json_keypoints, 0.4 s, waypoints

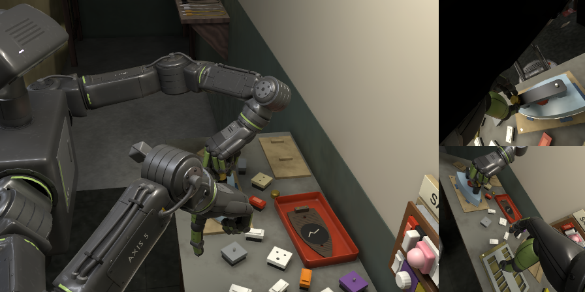R 379 -276 212, 0 0 -100, 82 57 0, 68, tips 15 5 125, 24 88 126, 6 88 126, -10 40 66, -21 39 59. L 436 15 126, 0 -1 -100, 98 18 0, 15, tips 15 -30 124, 24 -61 125, 6 -60 125, -10 -42 56, -22 -41 51. Base. Camera 271 -856 782, 15 82 -55, 99 -16 3
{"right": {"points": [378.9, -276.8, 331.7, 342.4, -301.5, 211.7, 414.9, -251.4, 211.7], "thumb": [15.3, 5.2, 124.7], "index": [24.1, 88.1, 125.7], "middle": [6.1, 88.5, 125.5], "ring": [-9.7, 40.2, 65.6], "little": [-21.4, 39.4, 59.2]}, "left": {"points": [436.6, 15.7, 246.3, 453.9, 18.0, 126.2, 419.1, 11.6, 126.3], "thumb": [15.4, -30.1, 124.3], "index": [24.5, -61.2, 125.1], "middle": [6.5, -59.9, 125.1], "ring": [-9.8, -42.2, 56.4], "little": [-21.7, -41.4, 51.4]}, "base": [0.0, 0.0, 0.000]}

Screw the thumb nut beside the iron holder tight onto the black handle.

{"right": {"points": [378.7, -276.6, 331.8, 342.2, -301.2, 211.7, 414.8, -251.1, 211.8], "thumb": [15.2, 4.7, 124.7], "index": [24.2, 88.3, 125.7], "middle": [6.1, 89.4, 125.5], "little": [-21.0, 39.5, 59.3]}, "left": {"points": [436.6, 16.4, 246.3, 445.6, 12.0, 126.3, 427.0, 20.9, 126.3], "thumb": [18.3, -46.0, 119.3], "index": [22.9, -53.4, 122.6], "middle": [6.0, -53.8, 122.2], "ring": [-10.8, -43.2, 55.4], "little": [-21.3, -41.4, 51.4]}, "base": [-0.1, 0.1, 0.000]}
